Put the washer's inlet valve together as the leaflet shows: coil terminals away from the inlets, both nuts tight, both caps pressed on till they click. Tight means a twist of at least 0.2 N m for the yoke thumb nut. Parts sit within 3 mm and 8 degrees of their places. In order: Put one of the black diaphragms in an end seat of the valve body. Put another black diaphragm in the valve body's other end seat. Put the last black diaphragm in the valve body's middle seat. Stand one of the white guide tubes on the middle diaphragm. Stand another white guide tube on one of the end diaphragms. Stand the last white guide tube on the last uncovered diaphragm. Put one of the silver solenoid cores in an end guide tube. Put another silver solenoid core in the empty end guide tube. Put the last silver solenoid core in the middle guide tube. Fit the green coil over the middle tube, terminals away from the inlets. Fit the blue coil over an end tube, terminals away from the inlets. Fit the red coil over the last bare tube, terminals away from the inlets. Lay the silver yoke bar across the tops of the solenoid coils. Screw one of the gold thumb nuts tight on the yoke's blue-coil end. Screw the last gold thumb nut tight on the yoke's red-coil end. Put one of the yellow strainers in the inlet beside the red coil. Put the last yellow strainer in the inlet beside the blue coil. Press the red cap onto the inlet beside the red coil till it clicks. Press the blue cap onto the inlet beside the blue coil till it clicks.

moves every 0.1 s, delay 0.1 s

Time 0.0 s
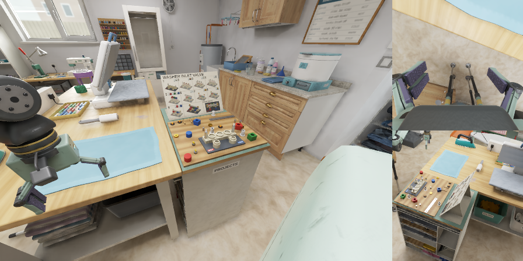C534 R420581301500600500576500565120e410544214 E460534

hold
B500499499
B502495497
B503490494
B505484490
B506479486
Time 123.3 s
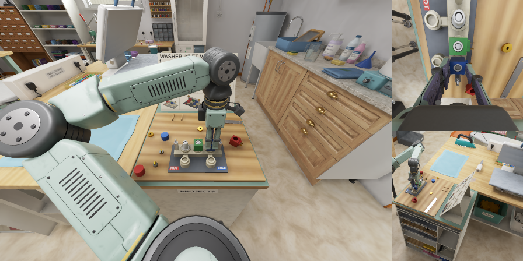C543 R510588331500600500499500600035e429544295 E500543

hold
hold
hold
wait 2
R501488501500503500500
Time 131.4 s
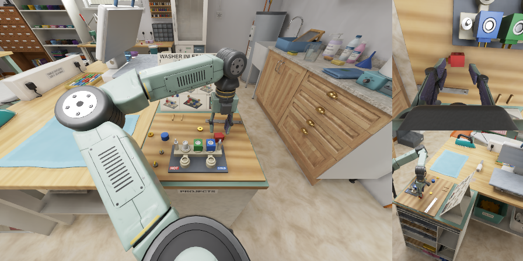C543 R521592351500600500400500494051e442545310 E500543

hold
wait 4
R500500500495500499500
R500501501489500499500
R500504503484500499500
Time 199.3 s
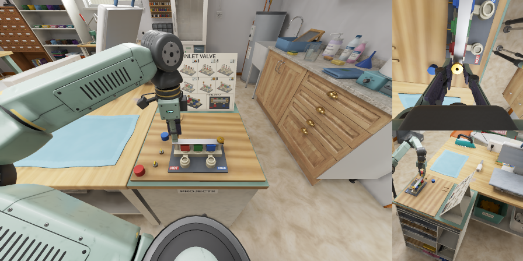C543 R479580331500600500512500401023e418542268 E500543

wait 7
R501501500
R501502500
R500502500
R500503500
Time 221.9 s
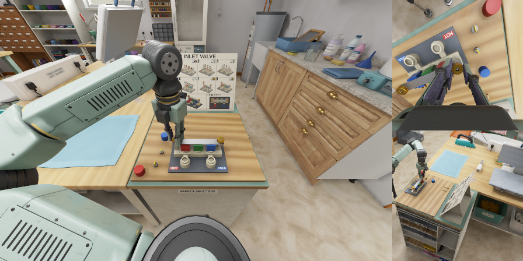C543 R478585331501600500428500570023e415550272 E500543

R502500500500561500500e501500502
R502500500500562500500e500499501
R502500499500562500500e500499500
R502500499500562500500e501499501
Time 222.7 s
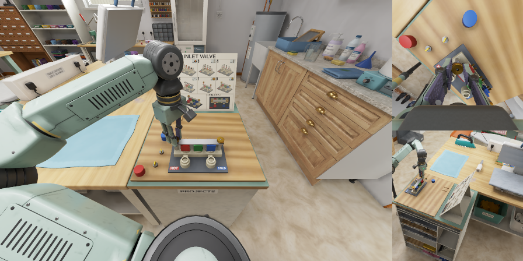C543 R478584331500600500576500565023e416551273 E500543

R501500498499562500500e501495497
R501500498499561500500e501498499
R501500498499560500500e499506504
R501500499499547500500
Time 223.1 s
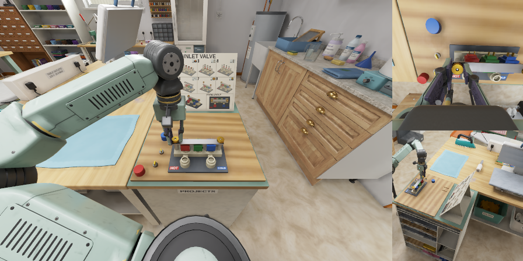C543 R479584331500600500598500482023e415551273 E500543

R500500499500525500500
hold
R500500499
hold
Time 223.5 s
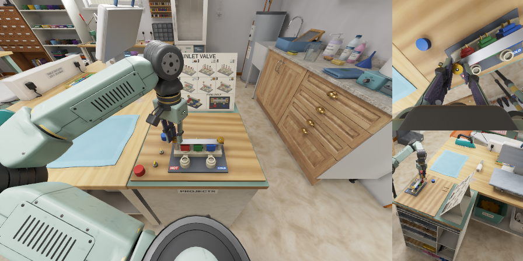C543 R479584331500600500587500451023e415554275 E500543

R500500499499499500511
hold
hold
hold
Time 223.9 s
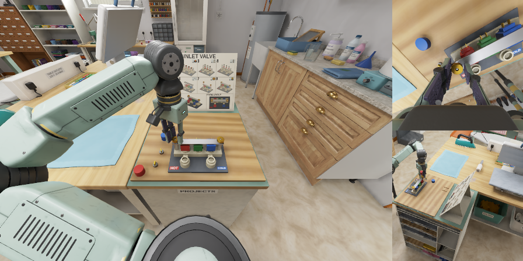C543 R479584331500600500587500451034e415554275 E500543

hold
hold
R500500500500487500500e502489493
R500500500500463500500
R500500500500445500500
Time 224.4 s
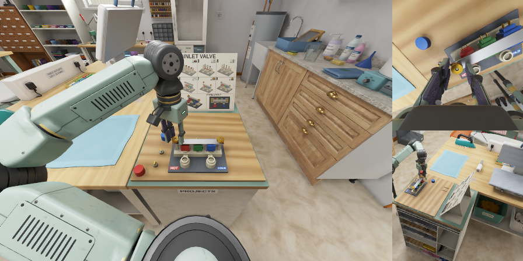C543 R479585331500600499593500464034e416549272 E500543

R500500500500440500500e506476484
R500500500500438500500e503488492
R500500500501439500500e500499498
R500500500501439500500e500499498
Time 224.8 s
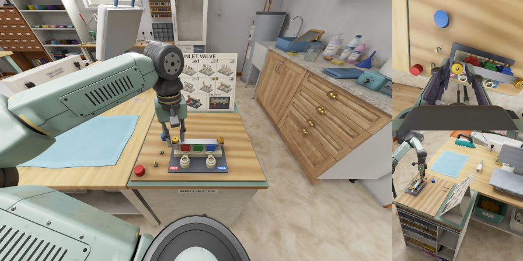C543 R479585331500600499588500548034e417543268 E500543

R500500500500439500500e500499498
R500500500500439500500e500501500
R500500500500439500500e498505502
R500499500500438500500e498504501
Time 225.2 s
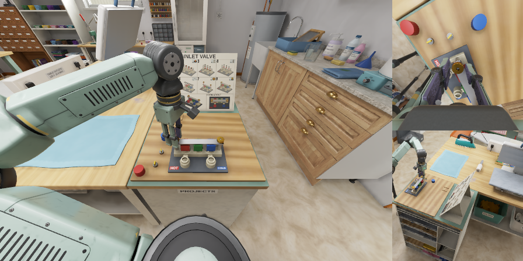C543 R479584331500600500519500598034e417543268 E500543

R500500500500438500500e500498498
R500500500500439500500e501496497
R500500500500439500500e499500499
R500500500500439500500e498504501
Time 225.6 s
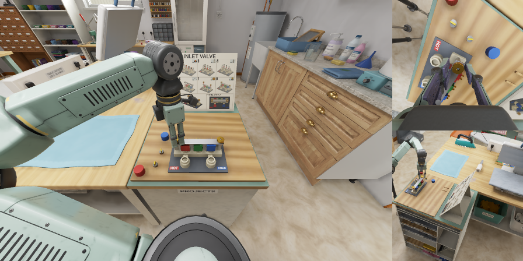C543 R479584331500600500435500576034e417543267 E500543

R500500500500439500500e500500499
R500500500501438500500e501497497
R500500500501439500500e500499499
R500500500500440500500e499502501
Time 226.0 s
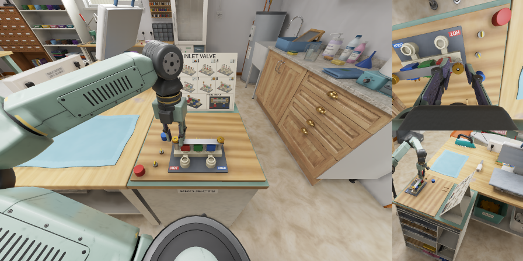C543 R479584331500600501400500497034e417543267 E500543

R500500500500439500500e499503503
R500500500500438500500e499504503
R500500500500439500500e501498500
R500500500500439500500e501497499
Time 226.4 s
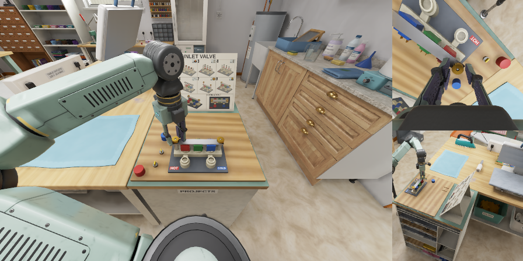C543 R479584331500600501439500421034e417543267 E500543

R500500500500438500500e501498500
R501500500500452500466e499502501
R500500500500475500500
R500500500
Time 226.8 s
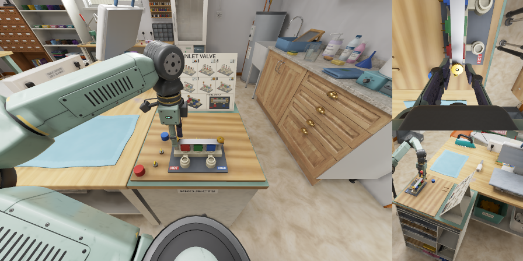C543 R479584331499600500511500401026e417543267 E500543

hold
hold
hold
R500500500500513500500
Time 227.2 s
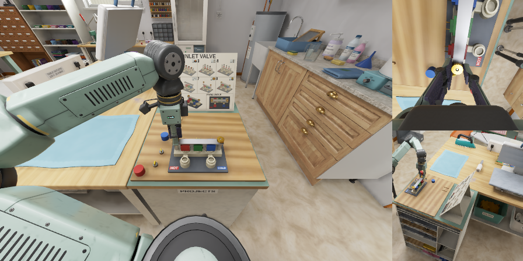C543 R479584331499600500512500401023e417543267 E500543

R500500500500537500500
R500500500500554500500e493524515
R500500500500561500500e496515509
R500500500500560500500e499503501
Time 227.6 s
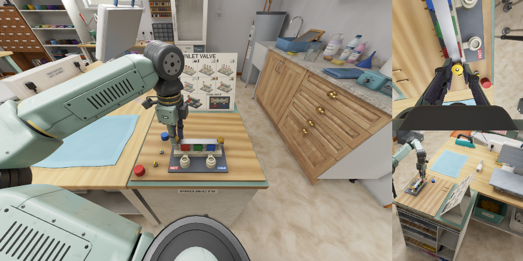C543 R479585331499600501457500410023e415550272 E500543

R500500500500562500500e501500500
R501500501499562500500e500499500
R501500501499562500500e500498499
R501500501500562500500e500501502
